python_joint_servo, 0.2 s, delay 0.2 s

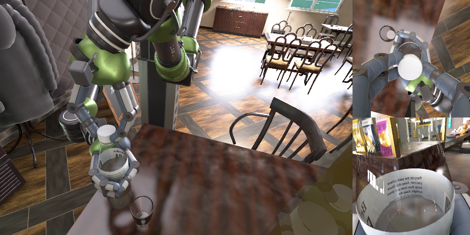R joints -25 36 50 93 -53 -5, 752 223 1214, 79 61 0, 61 -79 0, 0, tips 0 -6 142, 12 2 142, -12 2 142. L joints 3 45 90 39 -109 117, 712 192 1320, 24 6 -97, 21 -98 -1, 22, tips 0 20 145, 12 -19 146, -12 -20 146. Torso joints 816. Camera 921 364 1546, -78 -17 -60, -27 96 8
right.servo_j([-0.437, 0.629, 0.876, 1.620, -0.924, -0.080])
right.gripper.move(0.000)
right.move_thumb(0.000, -0.006, 0.142)
right.move_index(0.012, 0.002, 0.142)
right.move_middle(-0.012, 0.002, 0.142)
left.servo_j([0.046, 0.792, 1.577, 0.686, -1.907, 2.034])
left.gripper.move(0.022)
left.move_thumb(0.000, 0.020, 0.145)
left.move_index(0.012, -0.019, 0.146)
left.move_middle(-0.012, -0.020, 0.146)
torso.move(0.816)

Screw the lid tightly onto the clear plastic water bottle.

right.servo_j([-0.436, 0.629, 0.876, 1.619, -0.927, -0.078])
right.move_thumb(0.000, 0.003, 0.138)
right.move_index(0.012, -0.005, 0.139)
right.move_middle(-0.012, -0.005, 0.139)
left.servo_j([0.057, 0.802, 1.556, 0.735, -1.939, 1.978])
left.gripper.move(0.031)
left.move_thumb(0.000, 0.025, 0.145)
left.move_index(0.012, -0.024, 0.147)
left.move_middle(-0.012, -0.024, 0.147)
